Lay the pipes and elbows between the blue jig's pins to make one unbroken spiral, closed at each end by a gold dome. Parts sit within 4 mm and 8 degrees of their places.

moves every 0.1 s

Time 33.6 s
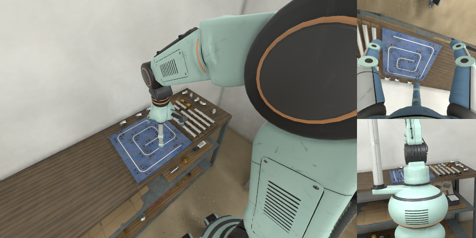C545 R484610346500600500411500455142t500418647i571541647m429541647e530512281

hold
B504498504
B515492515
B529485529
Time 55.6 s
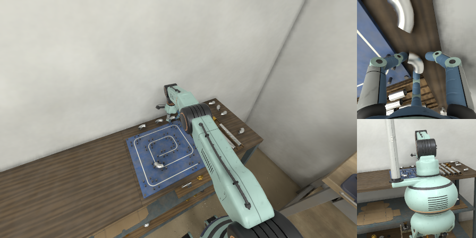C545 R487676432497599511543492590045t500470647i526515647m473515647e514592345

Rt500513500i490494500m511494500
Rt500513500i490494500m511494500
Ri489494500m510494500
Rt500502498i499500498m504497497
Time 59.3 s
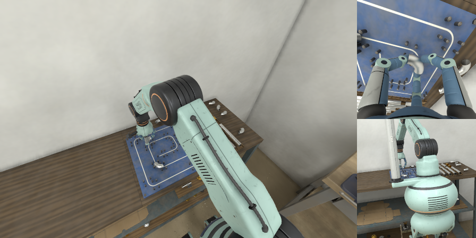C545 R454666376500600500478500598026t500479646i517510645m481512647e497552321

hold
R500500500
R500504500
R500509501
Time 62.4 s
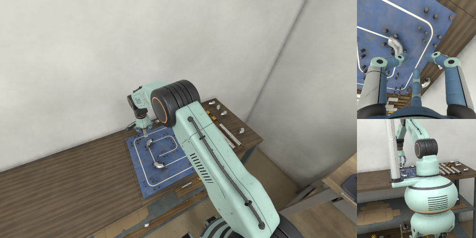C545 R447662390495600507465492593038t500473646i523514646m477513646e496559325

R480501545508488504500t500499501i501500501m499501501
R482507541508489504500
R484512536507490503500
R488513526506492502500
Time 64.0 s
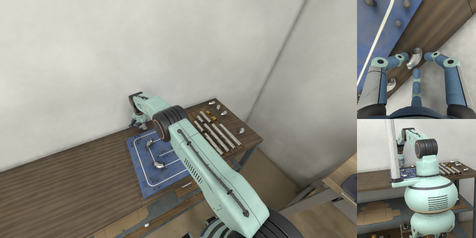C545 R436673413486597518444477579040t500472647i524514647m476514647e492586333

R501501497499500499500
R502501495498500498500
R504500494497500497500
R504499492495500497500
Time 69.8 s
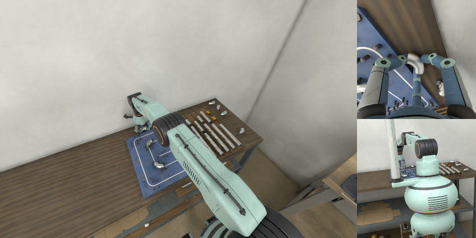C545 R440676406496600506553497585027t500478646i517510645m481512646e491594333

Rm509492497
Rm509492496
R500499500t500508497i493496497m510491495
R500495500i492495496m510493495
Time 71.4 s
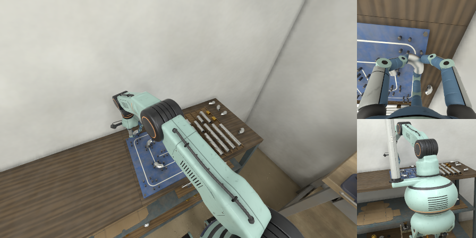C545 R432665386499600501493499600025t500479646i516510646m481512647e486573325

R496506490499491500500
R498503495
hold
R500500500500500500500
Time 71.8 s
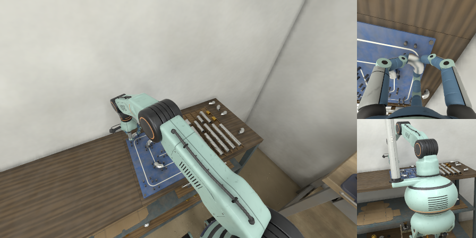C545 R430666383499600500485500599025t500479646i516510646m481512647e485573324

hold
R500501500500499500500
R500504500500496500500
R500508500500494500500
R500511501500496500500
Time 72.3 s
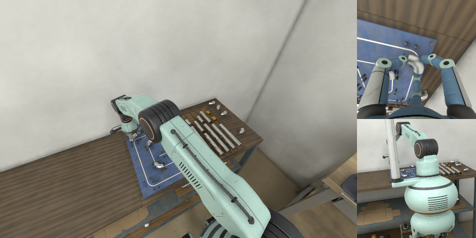C545 R430668383499600500480500598025t500479646i516510646m481512647e485574324

R500512501
R500511500
R500509499
R500506500
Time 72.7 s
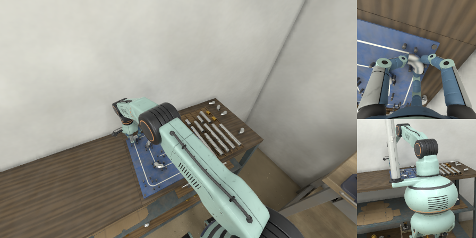C545 R430673384500600500479500598025t500479646i516510646m481512647e485577325

R500504500t500507497i494495497m509494495
Rt500502499i498498499m503498499
Rt500499500i501501500m499501500
Rt500497500i503502500m497502500
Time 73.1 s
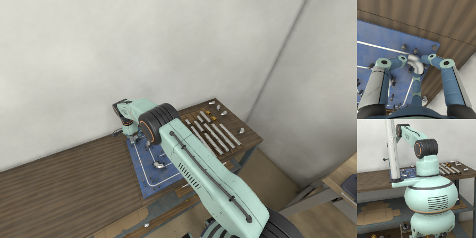C545 R430674384499600500479500598026t500479646i516511646m481512647e484577325

Rt500495500i504503500m495503500
Rt500489500i511506500m490505500
Ri509504501m489505500
Rt500494500i507503501m493503500
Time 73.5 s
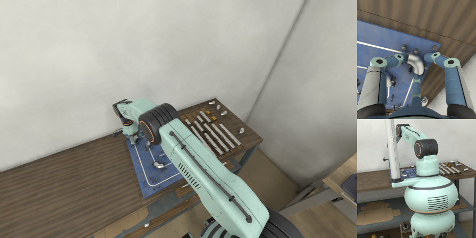C545 R430674384500600500479500598045t500469647i524515646m473516647e484577325

Rt500499500m498500500
Rm501499500
Ri501500500
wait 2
R500495500
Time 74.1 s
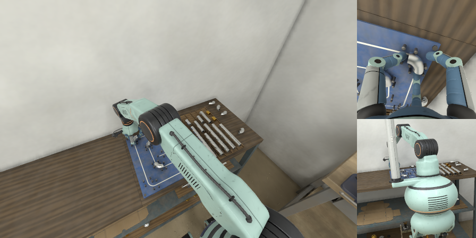C545 R430674384500600500479500598048t500468647i527516647m472516647e484577325

R500489500500499500500
R501483501500498500500
R502480503500496500500t500504500i497498500m504498500
R506480507501490500500t500504499i496497499m504498499
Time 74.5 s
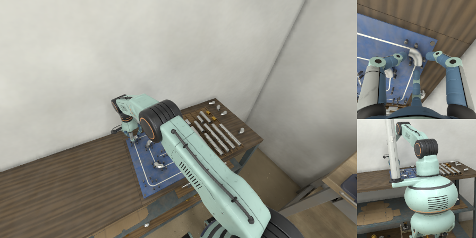C545 R431666385499600500473499596045t500470647i526515647m473516647e485574324

R509481511502484500500t500503500i497498500m503498500
R513488515502477500500t500503499i496498499m504498499
R515496519502472500500t500499500i500501500m499500500
R517499522502469500500t500503499i496498499m504498499
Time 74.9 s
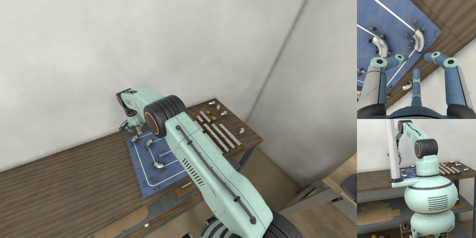C545 R437662392498600503440496580039t500472646i523514646m476514646e489570326

R518500522503468500500t500500501i501500501m499500501
R518500522503467500500
R518499522503467499500t500499501i502501501m499501501
R518499522504467499500
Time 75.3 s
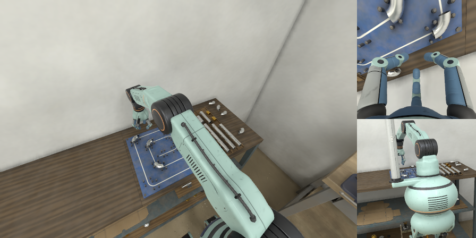C545 R445662402497600507409494542039t500472647i524514647m476514647e494571330

R518499522504467499500
R519499523504467498500
R518500523504467498500
R518502522504467498500
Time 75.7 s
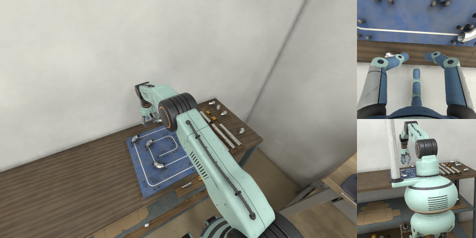C545 R453662412495599510400495493039t500472647i524514647m476514647e498573333

R518502522504467497500
R519505522505466497500
R518509521505468497500
R517510520504471497500
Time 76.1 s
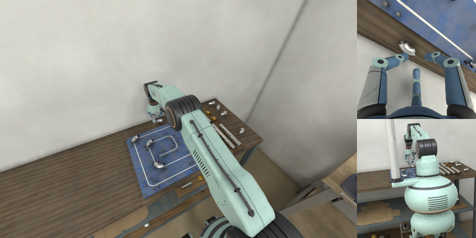C545 R461664421493599514415502447039t500472647i524514647m476514647e502578337

R514509517503475497500
R510508513503481498500
R506506508502488499500
R503502504502494499500
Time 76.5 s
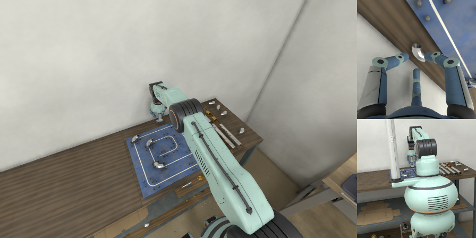C545 R465667426492598516432506427040t500472647i524514647m476514647e505583340

hold
R499500500500500500500
hold
hold
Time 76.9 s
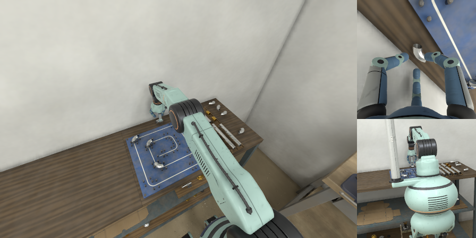C545 R465667426492598516432507427040t500472647i524514647m476514647e505584340

R502491496500506501500
R504484493499512502500
R504485493499518503500
R503494494498523504500
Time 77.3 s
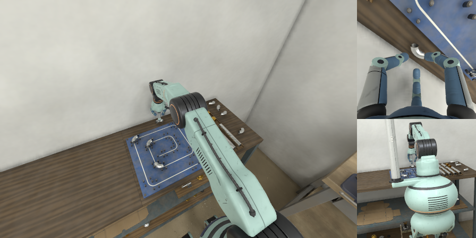C545 R466662424492598517418503443040t500472647i524514647m476514647e506576339

R501497496497528504500
R501499496497531505500
R501500496498531505500
R502500497498532505500
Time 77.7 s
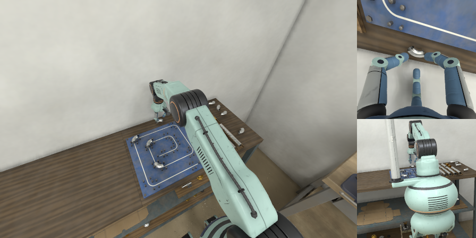C545 R467662422492598516401495485040t500472647i524514647m476514647e506572338

R501501499497532505500
R500500501497532505500
R498500502497532505500
R497500503498532505500
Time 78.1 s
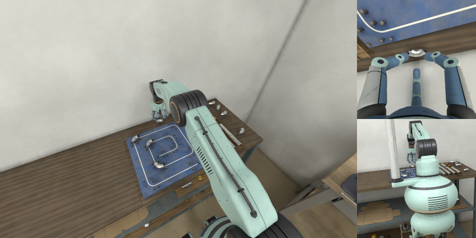C545 R466662422492598516407487534040t500472647i524514647m476514647e506573338

R498501503498532505500
R498502503498532505500
R498505504497532505500
R497508505497532505500
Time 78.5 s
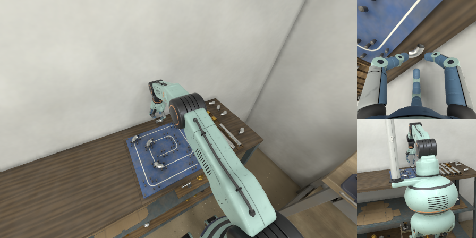C545 R465664424493598516434483574040t500472647i524514647m476514647e505577339

R498509505498529505500
R498509503499524504500
R498507503499518503500
R498505502499512502500
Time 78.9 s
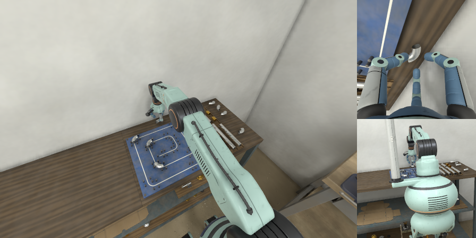C545 R465667426493598516463483591040t500472647i524514647m476514647e505582340

hold
R500500501
hold
hold
R500505500
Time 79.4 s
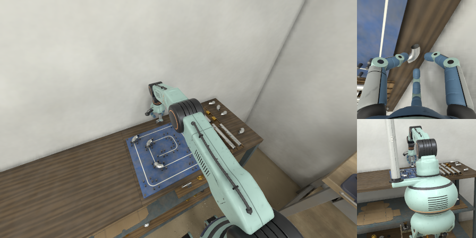C545 R465667426492598516465482592040t500472647i524514647m476514647e505583340

R500510500
R500512500
R500511500
R500508500
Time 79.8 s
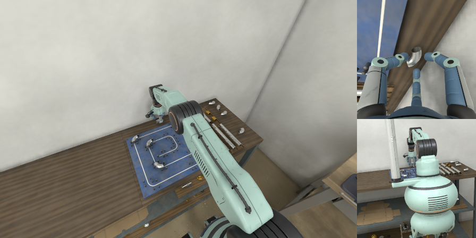C545 R465672426492598516465482592040t500472647i524514647m476514647e505586340

R500506500
R500504499
R501502498499501500500
R502500497498501499500
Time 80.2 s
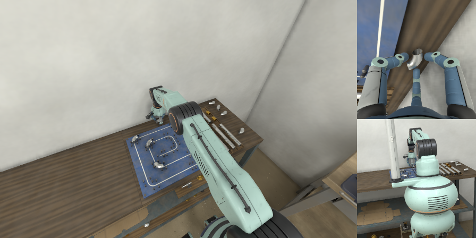C545 R465674426493599515466483592040t500472647i524514647m476514647e505587341

R503500496497500499500
R503500494497500499500
R503499493497500498500
R503499493496500498500
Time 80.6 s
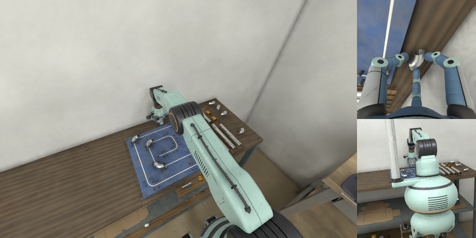C545 R466673423495599511465488593040t500472647i524514647m476514647e505587341

R503500494496500498500
R503500496
R502500497498500499500
hold
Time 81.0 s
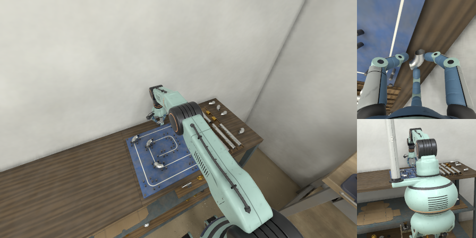C545 R467673421497600507465492593040t500472647i524514647m476514647e505588341

R499498500
R499493501
R499489502
R500488501
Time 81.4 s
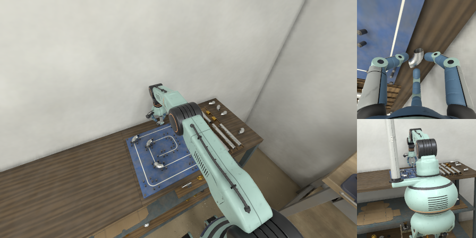C545 R467671421497600506465493593040t500472647i524514647m476514647e505588341

R500488500
R500492500
hold
hold
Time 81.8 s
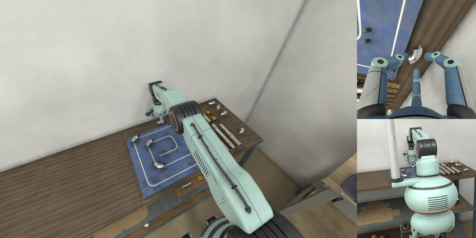C545 R467667421497600507465493593040t500472647i524514647m476514647e505586341

R500494500500494500500t500497500i502501500m498501500
R500489500501488500500
R500491500501482499500t500498500
R500497500501477498500
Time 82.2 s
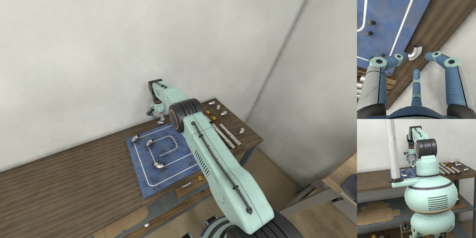C545 R467664421496600507450492586044t500470647i526515647m474515647e505583340

R500501500500472498500
R500500500501470498500
R500501500501468498500
R500502500501469498500
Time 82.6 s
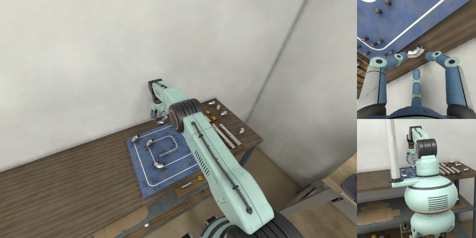C545 R467664421497600507417493556044t500470647i526515647m474515647e505584340

R500506500501472498500
R500508501501476499500
R500508500500483499500
R500505500500489499500
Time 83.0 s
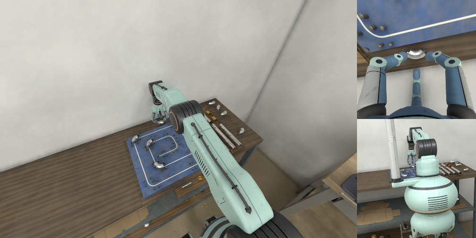C545 R467667421496600506403495523044t500470647i526515647m474515647e505586341

R500503500500494499500
hold
hold
hold
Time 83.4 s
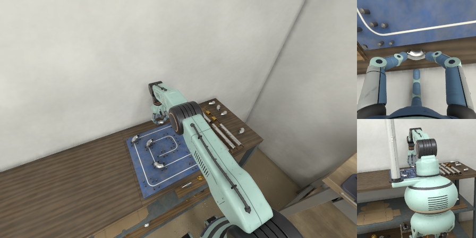C545 R467668421497600506402496518044t500470647i526515647m474515647e505587341

R500505499500499500500
R500511499
R500514499500499500500
R500514500
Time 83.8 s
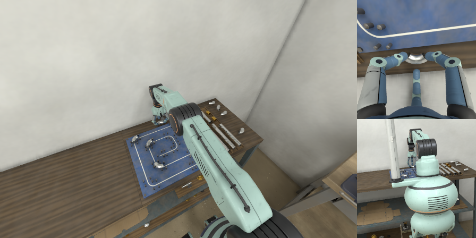C545 R467673421497600506401496517044t500470647i526515647m474515647e505589341

R500512500
R500509500
R500505500
R500503500
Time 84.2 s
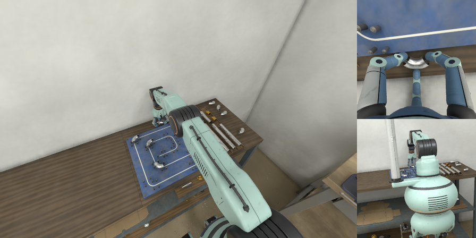C545 R467676421497600506401496517044t500470647i526515647m474515647e504591341

hold
Rt500512500i489494500m511494500
hold
Rt500513500i489493500m511493500
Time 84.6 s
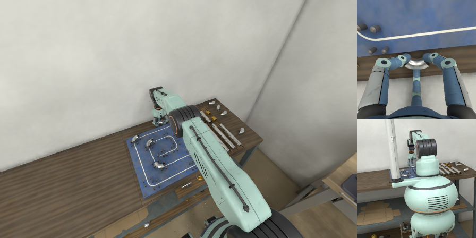C545 R467676421497600506401496517030t500477648i520513648m481512648e504591341

Rt500502498i497497497m502498498
Rt500504497i493494495m505497496
Rt500505496i492494494m506496495
Rt500509497i490493496m508496497
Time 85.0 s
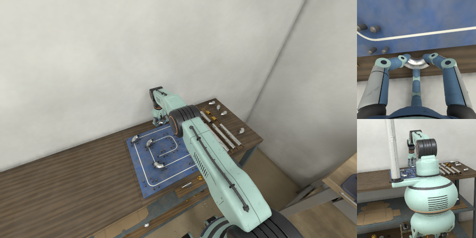C545 R467676421497600506401496517027t500478646i519512646m482510646e504591341

Rm507497498
Ri491492496
Rt500507498
hold
R500497500
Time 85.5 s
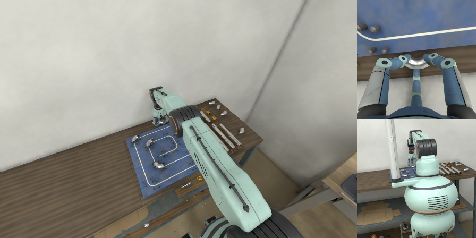C545 R467676421497600506401496517026t500479647i519512647m483510646e504591341

R500492500
R501486500
R503480500500501500500
R507477499500505500500
